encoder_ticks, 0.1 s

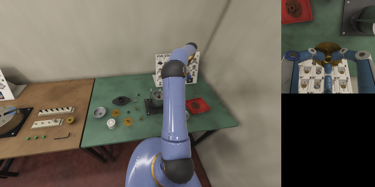R joints 2 49 -44 65 33 76 -103, 584 -243 1063, 1 -1 -100, 50 86 0, 17, tips 0 -17 131, 14 8 130, -14 8 131. Torso joints 595. Base. Head -9 49. Camera 18 139 1617, 65 -10 -75, -15 -99 0
2076,2607,1547,2790,2422,2918,882,17,0,-17,131,14,8,130,-14,8,131,595,0,0,2048,1951,2603

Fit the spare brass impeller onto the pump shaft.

2009,2536,1522,2843,2390,2941,910,2,0,-5,122,-2,-1,118,2,-3,117,595,0,0,2048,1951,2603
